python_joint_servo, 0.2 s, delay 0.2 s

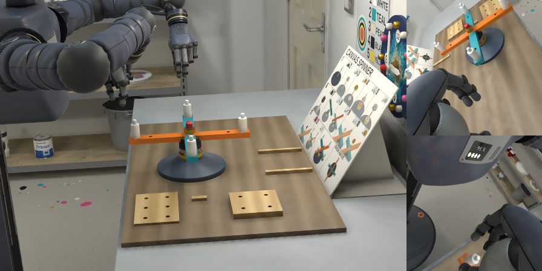R joints 107 59 -94 135 133 -66 -51, 273 -115 1085, -2 1 -100, -52 86 2, 22, tips 15 22 124, 15 73 126, 7 44 74, -10 40 66, -21 39 60. L joints 76 76 -69 113 115 -71 -45, 431 271 1040, 0 1 -100, -19 98 1, 44, tips 15 -17 125, 23 -76 125, 6 -76 125, -10 -40 66, -22 -39 60. Torso joints 710. Base. Camera 409 -1687 1569, 4 93 -35, 100 -6 -4
right.servo_j([1.869, 1.023, -1.632, 2.357, 2.322, -1.145, -0.882])
right.gripper.move(0.022)
right.move_thumb(0.015, 0.022, 0.124)
right.move_index(0.015, 0.073, 0.126)
right.move_middle(0.007, 0.044, 0.074)
right.move_ring(-0.010, 0.040, 0.066)
right.move_little(-0.021, 0.039, 0.060)
left.servo_j([1.321, 1.326, -1.203, 1.971, 2.009, -1.244, -0.792])
left.gripper.move(0.044)
left.move_thumb(0.015, -0.017, 0.125)
left.move_index(0.023, -0.076, 0.125)
left.move_middle(0.006, -0.076, 0.125)
left.move_ring(-0.010, -0.040, 0.066)
left.move_little(-0.022, -0.039, 0.060)
torso.move(0.710)
base.move(0.000, 0.000, 0.000)

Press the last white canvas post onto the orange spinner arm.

finish()
